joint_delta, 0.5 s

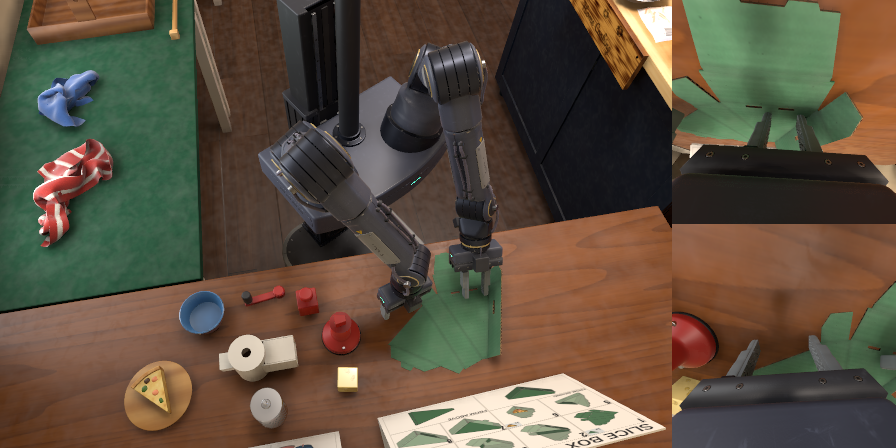R joints 0 38 2 115 -42 35 48, 411 -192 26, 0 -2 -100, 16 99 -2, 70. L joints -53 63 -36 113 -36 -19 44, 488 -25 20, 50 -27 -82, 48 88 0, 36. Torso joints 529. Base. Camera 669 -533 1116, -42 28 -86, 60 80 -3

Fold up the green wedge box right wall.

R498511496495497495504500 L505520500494510487497500 B500500500
